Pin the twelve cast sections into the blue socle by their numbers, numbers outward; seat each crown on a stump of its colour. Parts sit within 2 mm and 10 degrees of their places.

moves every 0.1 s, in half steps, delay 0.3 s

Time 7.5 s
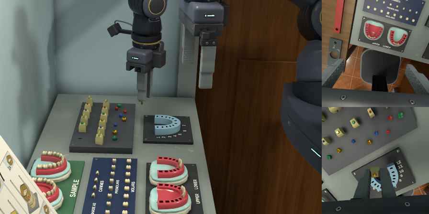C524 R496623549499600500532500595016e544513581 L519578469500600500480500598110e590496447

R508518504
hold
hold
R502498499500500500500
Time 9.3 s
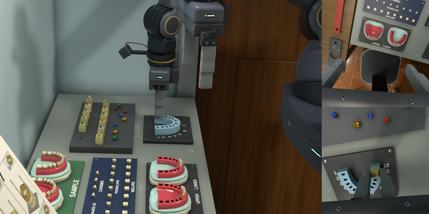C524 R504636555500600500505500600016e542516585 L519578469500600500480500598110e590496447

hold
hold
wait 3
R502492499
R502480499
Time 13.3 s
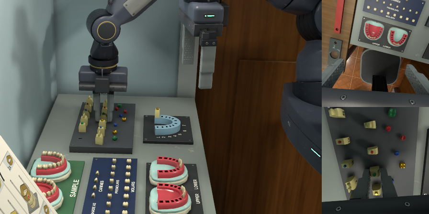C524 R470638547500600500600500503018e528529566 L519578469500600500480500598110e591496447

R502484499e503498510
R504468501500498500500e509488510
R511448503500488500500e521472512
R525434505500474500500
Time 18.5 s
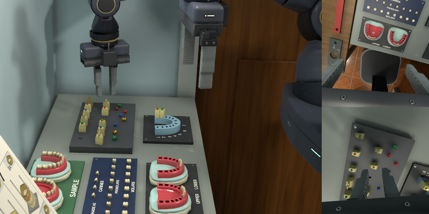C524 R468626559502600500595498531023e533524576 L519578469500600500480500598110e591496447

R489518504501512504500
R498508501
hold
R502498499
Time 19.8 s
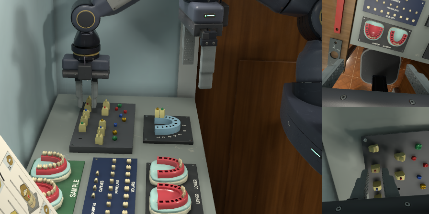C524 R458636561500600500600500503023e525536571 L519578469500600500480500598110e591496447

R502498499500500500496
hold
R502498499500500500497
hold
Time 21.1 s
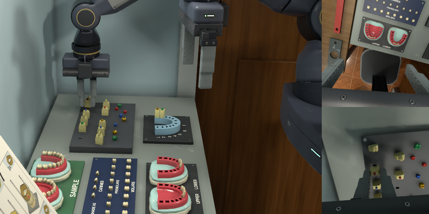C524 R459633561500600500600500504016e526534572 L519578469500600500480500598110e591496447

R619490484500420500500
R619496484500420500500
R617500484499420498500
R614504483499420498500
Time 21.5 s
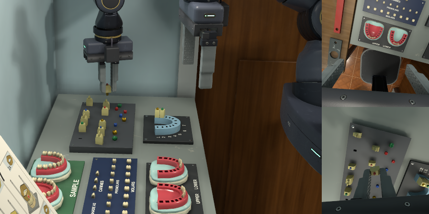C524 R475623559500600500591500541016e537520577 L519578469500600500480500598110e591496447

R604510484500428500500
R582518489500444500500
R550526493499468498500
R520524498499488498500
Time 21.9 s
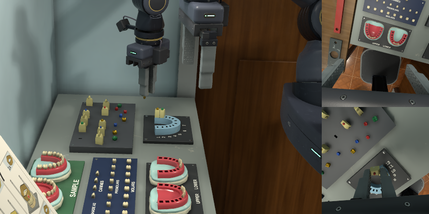C524 R499623555500600500553500585016e548510582 L519578469500600500480500598110e590496447

hold
R504502501
R502498499500500500500
hold
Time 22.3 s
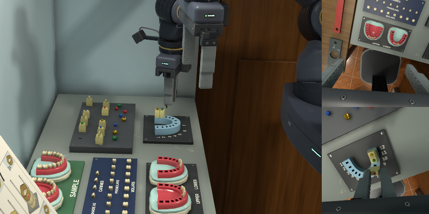C524 R510628554500600500528500596016e550509583 L519578469500600500480500598110e590496447

hold
hold
R502510499501500502500
R502522499e483512499
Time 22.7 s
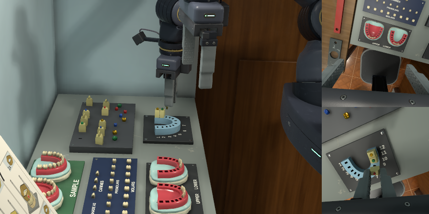C524 R510628554500600500528500596016e550509583 L519578469500600500480500598110e590496447

R502526499501500502500e480516498
R500522500e484514497
R500516500e486510494
R502514499e486508496
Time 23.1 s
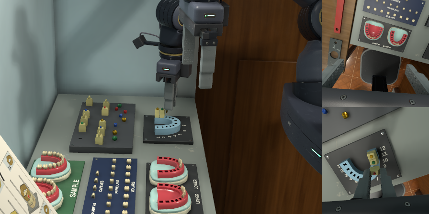C524 R510631554499600500528500596016e549510583 L519578469500600500480500598110e590496447

R502512499e489508497
R502510499
R502504499
hold
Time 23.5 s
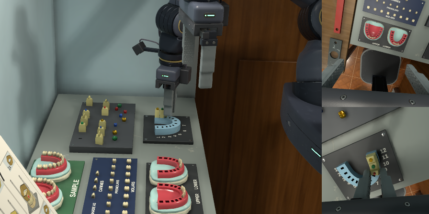C524 R510635554499600500528500596016e546512582 L519578469500600500480500598110e590496447

hold
R502502499500500500508
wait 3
R503500501
hold
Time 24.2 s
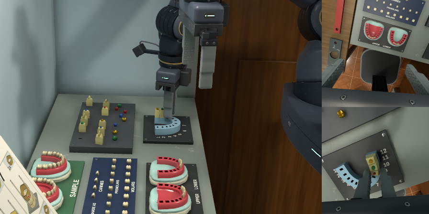C524 R510636554499600500528500596016e545513582 L519578469500600500480500598110e590496447

R503490501
R502478499
R494462494500508500500
R478450482500522500500
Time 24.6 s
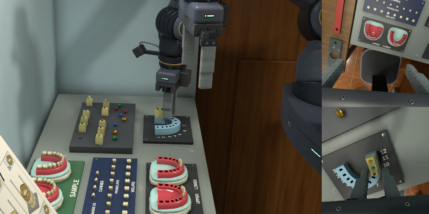C524 R510637554499600500528500596024e545513582 L519578469500600500480500598110e590496447

R454454468500542500500
R431472455500562500500
R416488445500578500500
R414496441500580500500
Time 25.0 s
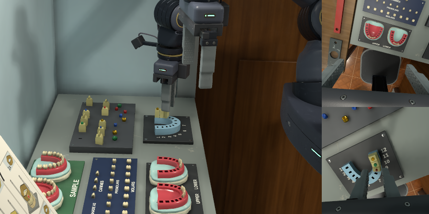C524 R508630552499600500535500594024e548510582 L519578469500600500480500598110e590496447

R415498443501580502500e454536441
R415500443499582503500
R421504447499576503500
R428510451499568503500
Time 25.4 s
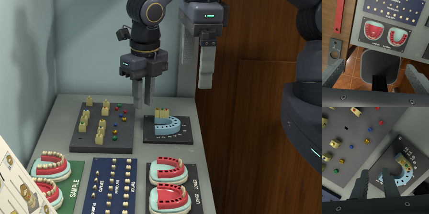C524 R492626542500600500576500565024e541514572 L519578469500600500480500598110e590496447

R449516464500550500500
R471522480499528498500
R489520493497512499500
R498512501
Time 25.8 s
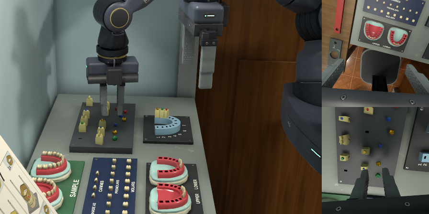C524 R475627531499600500599501516024e532523559 L519578469500600500480500598110e591496447

hold
hold
hold
R502510499
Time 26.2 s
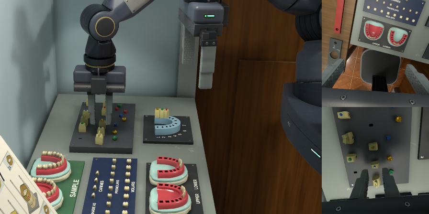C524 R471631528500600499600500503024e529528556 L519578469500600500480500598110e591496447

R502522499
R502528499
R503524501
R503518501
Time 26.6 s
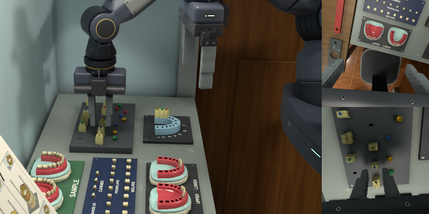C524 R471633528500600499600500503024e529528556 L519578469500600500480500598110e591496447

R502510499501500502497
R502504499501500502496
R502500499
hold
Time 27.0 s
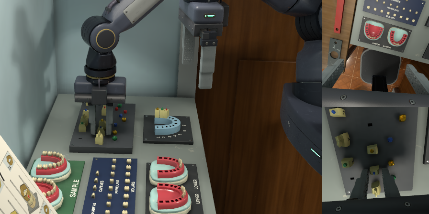C524 R471638528500600499600500503024e527531555 L519578469500600500480500598110e591496447

hold
R502498499500500500497
hold
R502498499500500500497
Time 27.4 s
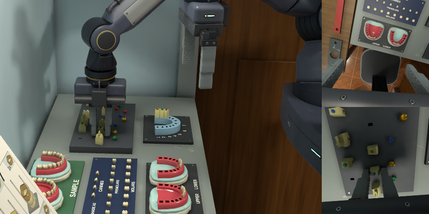C524 R471638528500600500600500503020e527531555 L519578469500600500480500598110e591496447

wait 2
R503496501
R503484501
R504466501
R513444507500492500500
R528430516500480500500
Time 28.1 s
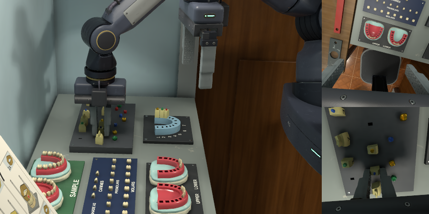C524 R471638528500600500600500503016e527531555 L519578469500600500480500598110e591496447

R554440533500462500500e540444548
R580462546500444500500e546444561
R595484554500432500500e548450567
R600494557500428500500
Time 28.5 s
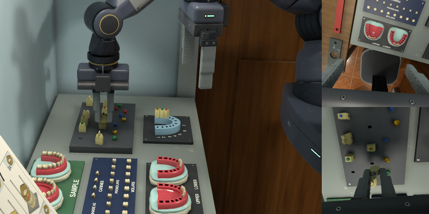C524 R473628529500600500600500509016e532524557 L519578469500600500480500598110e591496447

R598498557502428499500
R595500556501430497500
R591506551499434498500
R576516543499446498500
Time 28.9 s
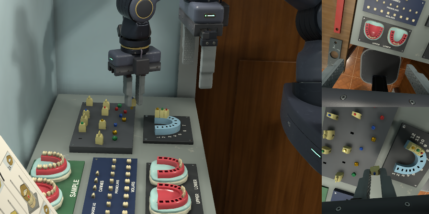C524 R491623540499600500585501552016e542513571 L519578469500600500480500598110e591496447

R551524528500464500500
R526526515500482500500
R510518505
hold
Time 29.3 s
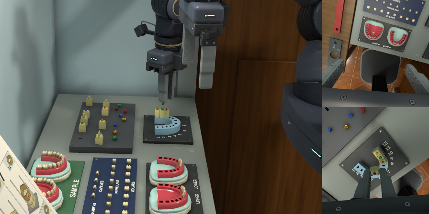C524 R509625550500600500553501585016e552507580 L519578469500600500480500598110e590496447

hold
hold
R502510499
R502520499
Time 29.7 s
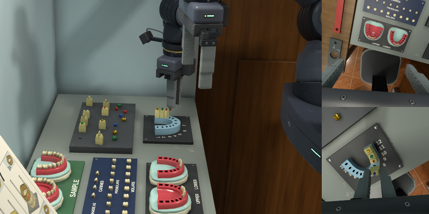C524 R512629552500600500546501589016e551508581 L519578469500600500480500598110e590496447

R500524500
R498520501
R501518502
R503514501
R502512499
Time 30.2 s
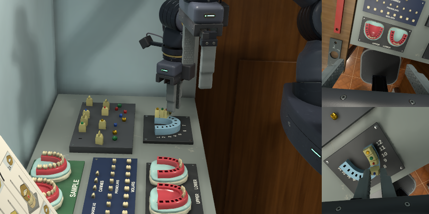C524 R512632552500600500546500589016e548509580 L519578469500600500480500598110e590496447

R502510499
hold
hold
R502500499502500499507
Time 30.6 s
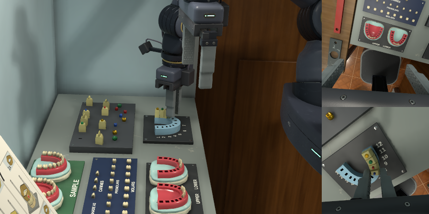C524 R512635553500600500546500589016e546511579 L519578469500600500480500598110e590496447

hold
hold
hold
hold
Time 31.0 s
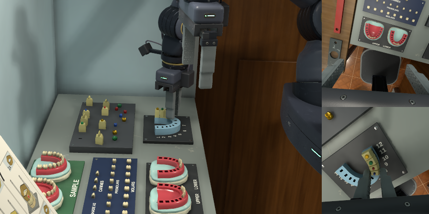C524 R512636552500600500546500589016e545512579 L519578469500600500480500598110e590496447

R502488499
R500474500
R489458504500508500500
R471450509500522500500
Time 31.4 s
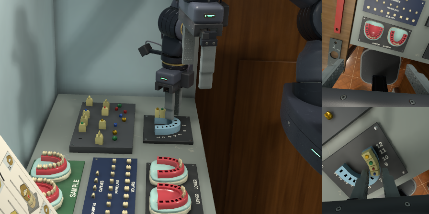C524 R512636552500600500546500589023e545512579 L519578469500600500480500598110e590496447

R443460518500542500500e504502511
R419478528500560500500e478518505
R403492533500570500500
R401496531500574500500
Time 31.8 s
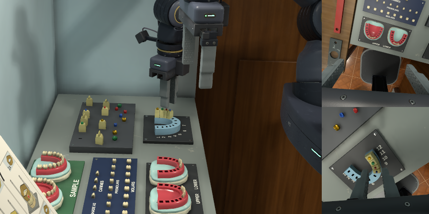C524 R508628554500600500555500583023e549509580 L519578469500600500480500598110e590496447

R403500531500572500500
R405500530501570502500
R419508528501562502500
R435516520501548502500
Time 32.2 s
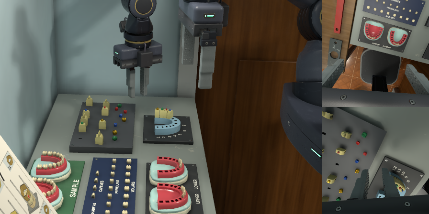C524 R487626560501600500589499546023e543514580 L519578469500600500480500598110e590496447

R460522513501530502500
R481520506501514502500
R496512501501506502500
hold
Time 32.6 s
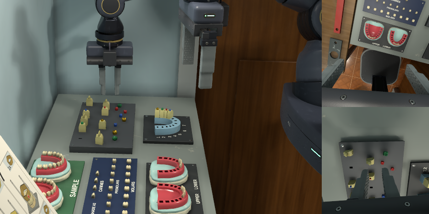C524 R471628565501600500600499506023e534522577 L519578469500600500480500598110e591496447

hold
R502498499
R502500499
R502508499
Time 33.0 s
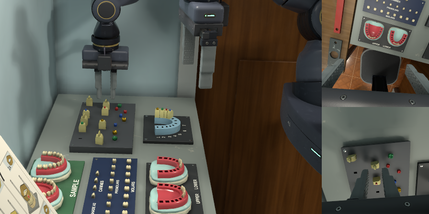C524 R470631566500600500600500502023e532525576 L519578469500600500480500598110e591496447

R502516499
R502522499
R502522499
R502516499
R502510499500500500497
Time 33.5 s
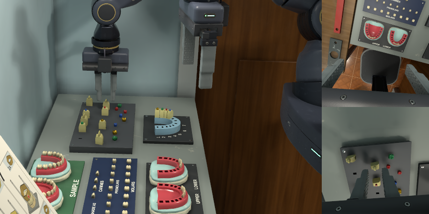C524 R470633566500600500600500502023e531526575 L519578469500600500480500598110e591496447

R502504499500500500496
hold
hold
R502498499500500500497
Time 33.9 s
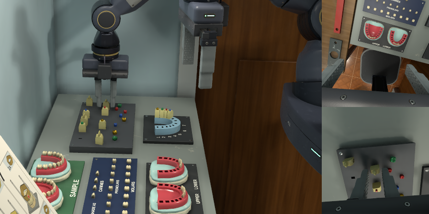C524 R470637566500600500600500502023e530528575 L519578469500600500480500598110e590496447

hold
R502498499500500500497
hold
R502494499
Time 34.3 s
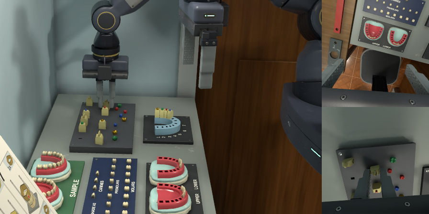C524 R470637566500600500600500502016e530529575 L519578469500600500480500598110e591496447

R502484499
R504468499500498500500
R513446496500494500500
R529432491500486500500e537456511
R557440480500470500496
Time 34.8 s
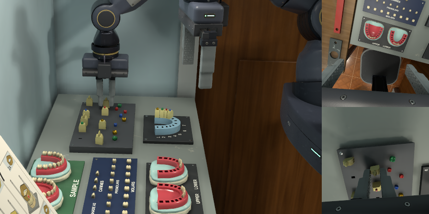C524 R470635566500600500600500502016e530528575 L519578469500600500480500598110e591496447

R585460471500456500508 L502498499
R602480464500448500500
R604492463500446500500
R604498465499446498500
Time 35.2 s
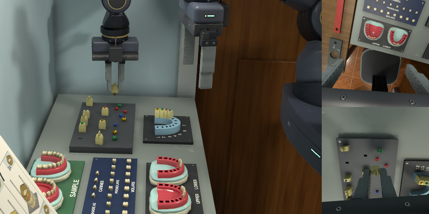C524 R478624563500600500598500518016e537519577 L519578469500600500480500598110e591496447

R604500465499446498500
R597508467500450500500
R580516473500458500500
R553522481499472498500
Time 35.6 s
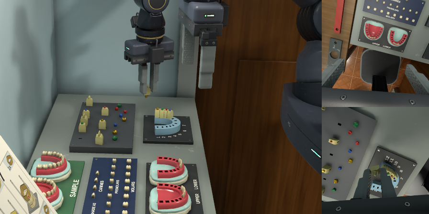C524 R499622556500600500584500554016e549509579 L519578469500600500480500598110e590496447

R529526491499486498500
R510518497
R504506499
hold
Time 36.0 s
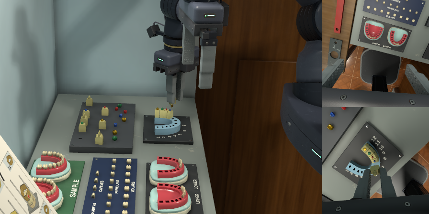C524 R513626551500600500567500574016e553505579 L519578469500600500480500598110e590496447

hold
R500510500
R501522502501500502500
R501524502e479514498
R501520502
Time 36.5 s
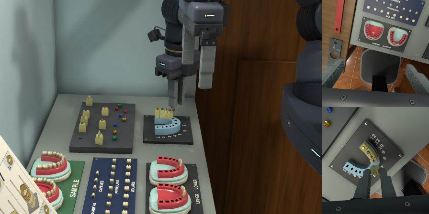C524 R514628551501600500567500575016e552506578 L519578469500600500480500598110e590496447

R501518502
R502516499
R502512499
R502508499
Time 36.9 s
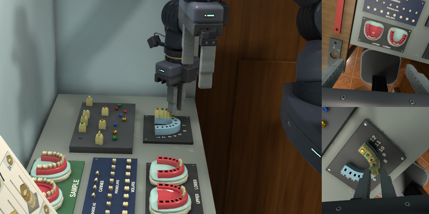C524 R514632551500600500567500575016e548509578 L519578469500600500480500598110e590496447

R503504501
hold
hold
R502500499500500500510
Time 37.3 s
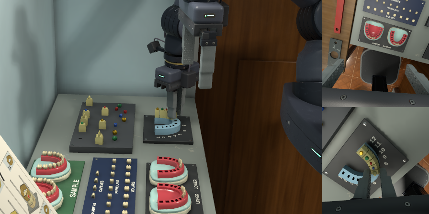C524 R514635551500600500567500575016e546510577 L519578469500600500480500598110e590496447

R502500499500500500507
hold
hold
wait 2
R502492499
